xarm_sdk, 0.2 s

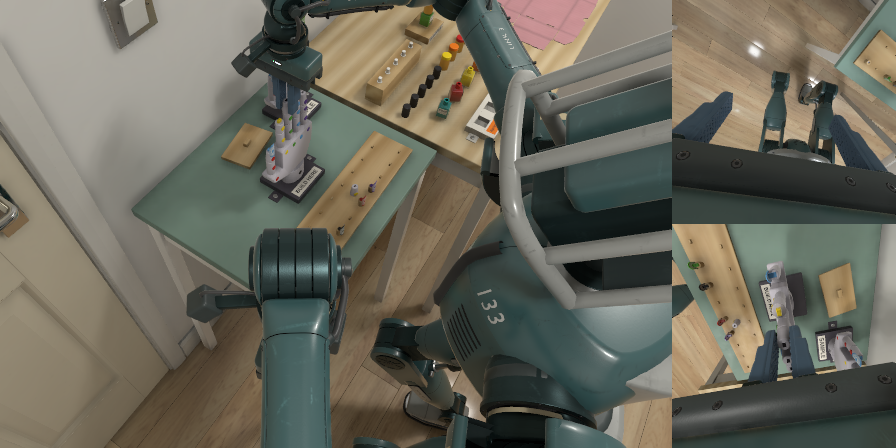R 471 -297 224, 1 0 -100, 96 -29 1, 14. L 317 156 310, 0 0 -100, 0 -100 0, 110. Base. Camera 259 336 877, 9 -53 -84, -97 -25 5
right.set_servo_cartesian([471.3, -297.2, 224.2, 179.6, 0.0, 73.0])
right.set_gripper_position(109)
left.set_servo_cartesian([316.8, 155.6, 309.9, 179.9, 0.0, 0.1])
left.set_gripper_position(850)
base.move(0.0, 0.0, 0.0)

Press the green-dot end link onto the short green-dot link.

right.set_servo_cartesian([471.4, -296.9, 228.2, 179.7, 0.2, 73.0])
right.set_gripper_position(1)
left.set_servo_cartesian([316.4, 155.7, 310.3, 179.9, 0.0, 0.0])
base.move(-0.1, -0.1, 0.0)
